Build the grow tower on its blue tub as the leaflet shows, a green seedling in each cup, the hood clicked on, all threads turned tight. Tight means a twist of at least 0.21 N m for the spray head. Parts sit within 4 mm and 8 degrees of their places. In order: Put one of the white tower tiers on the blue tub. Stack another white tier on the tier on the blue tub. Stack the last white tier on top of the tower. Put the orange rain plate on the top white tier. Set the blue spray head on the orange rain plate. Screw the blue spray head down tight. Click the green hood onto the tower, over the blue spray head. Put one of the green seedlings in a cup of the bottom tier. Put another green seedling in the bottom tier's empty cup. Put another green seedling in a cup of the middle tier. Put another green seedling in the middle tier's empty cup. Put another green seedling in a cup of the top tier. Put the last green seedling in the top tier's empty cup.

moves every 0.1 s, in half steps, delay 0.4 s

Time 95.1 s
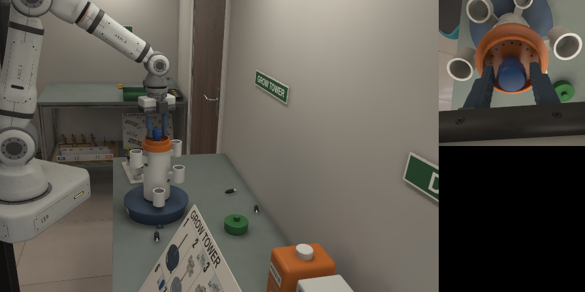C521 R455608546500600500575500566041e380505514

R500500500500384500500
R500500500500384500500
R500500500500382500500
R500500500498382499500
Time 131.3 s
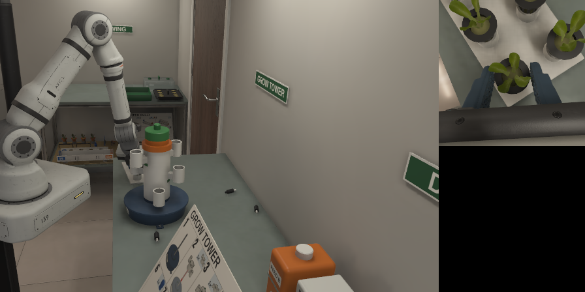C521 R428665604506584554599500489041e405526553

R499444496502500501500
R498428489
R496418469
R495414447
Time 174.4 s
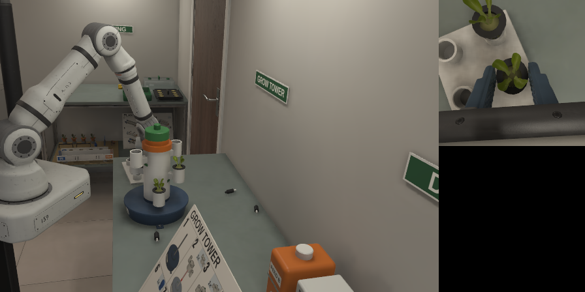C521 R438664628496582557600500506038e409534561

R525456458500464500500
R529462453498460499500
R527462454498460499500
R529460455499460502500
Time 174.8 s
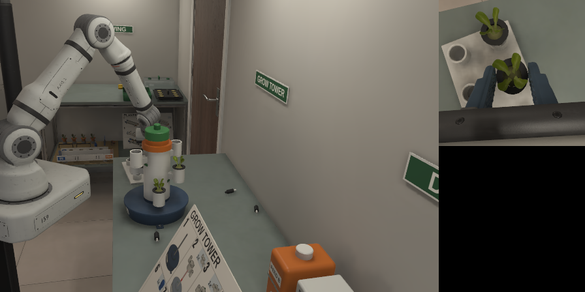C521 R438654627495582557600499509038e406528555

R529460453499460502500
R529460453498460499500
R529460455498460499500
R529460455500460500500
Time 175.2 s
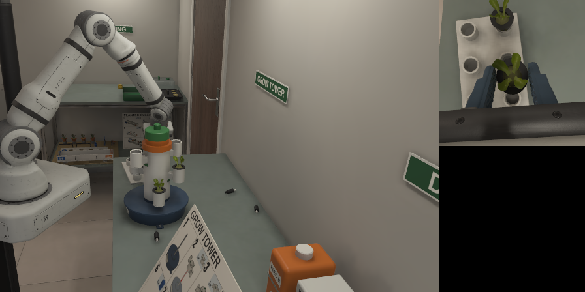C521 R444644618480582554593499537038e409525548

R531460454500460500500
R531458454500460500500
R529458453498460499500
R529458453497460501500
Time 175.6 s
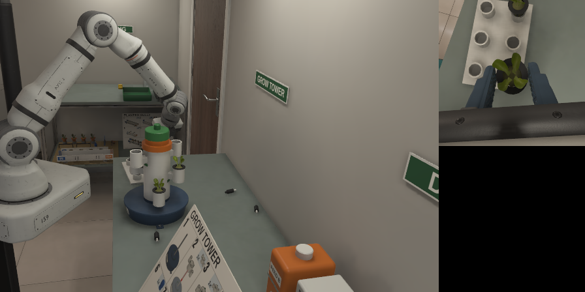C521 R449636609466582545579500561038e413525543

R532458452497460501500
R533458454500460500500
R531458454500460500500
R532458452500460500500
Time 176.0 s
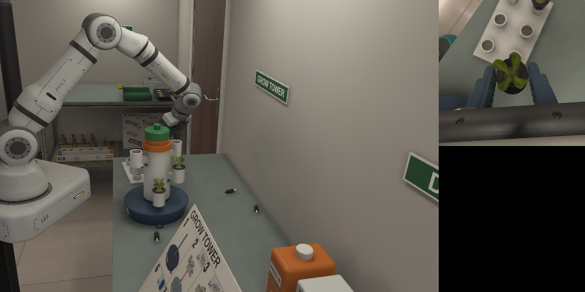C521 R455629601456582536562499578038e416527540

R534458452498460499500
R534458452498460499500
R534456452500460500500
R534456452499460502500
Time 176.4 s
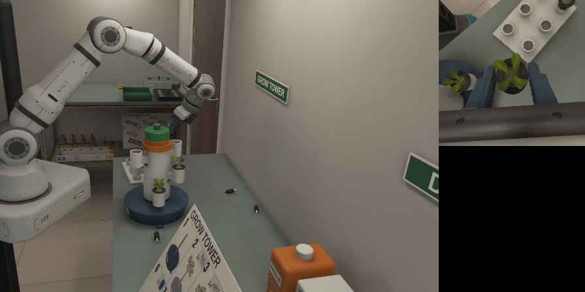C521 R462619590447582520535500594038e420529539

R533458454499462502500
R532462458498464499500
R525468464498470499500
R517478474498478499500
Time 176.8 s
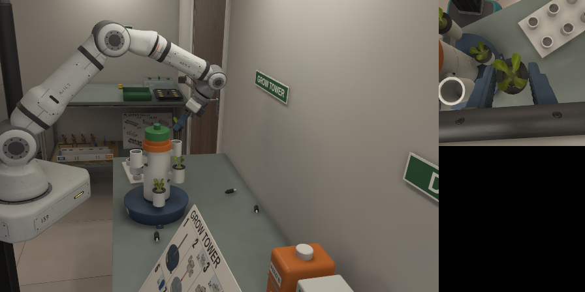C521 R469610581444583505508500600038e423531538

R512486485500488500500
R505494493500494500500
R501498498
hold
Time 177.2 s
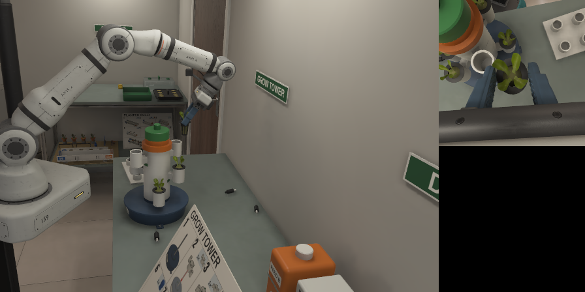C521 R475603572444582490483500599038e426534538

hold
hold
hold
hold
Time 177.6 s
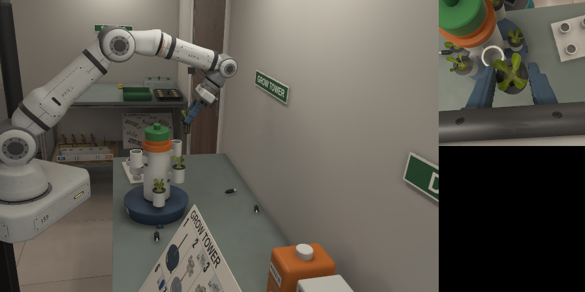C521 R477601570445582487477500597038e427534538

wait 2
R488502485
R477504469
R466506452
R461512448
R470526460
R483538477
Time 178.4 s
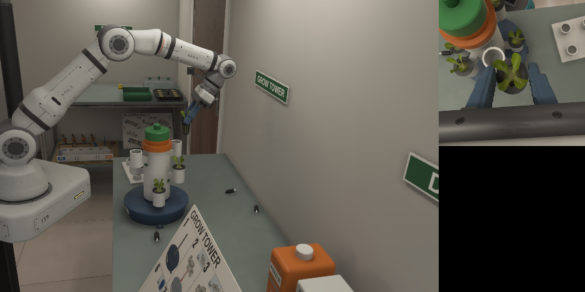C521 R475602569445582487477500597038e426534538

R496548492
R501552498
R500544500
R498530499
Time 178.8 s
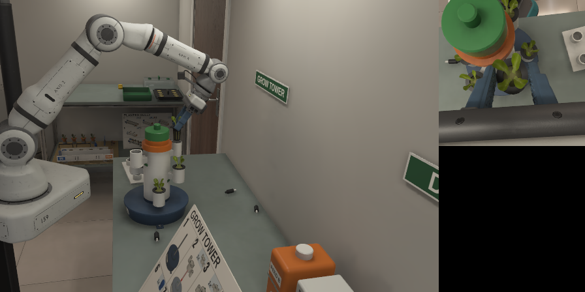C521 R469605560445582487478500597038e420527533

R499514502
R500506500
hold
hold
